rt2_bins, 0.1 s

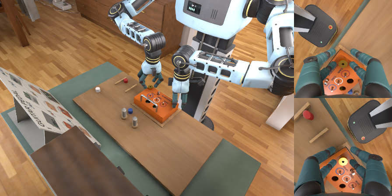R 350 -65 89, -5 -7 -100, -82 57 0, 34, tips 19 -25 131, 19 25 131, -19 25 131, -19 -25 131. L 349 104 89, -5 7 -100, 81 59 0, 34, tips 19 25 131, 19 -25 131, -19 -25 131, -19 25 131. Base. Camera 875 367 665, -54 -46 -71, -68 73 5

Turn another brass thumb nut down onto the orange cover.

0 131 128 128 128 129 172 178 128 128 128 128 128 128 128 128 128 128 128 128 127 125 128 128 128 172 178 128 128 128 128 128 128 128 128 128 128 128 128 128 128 128
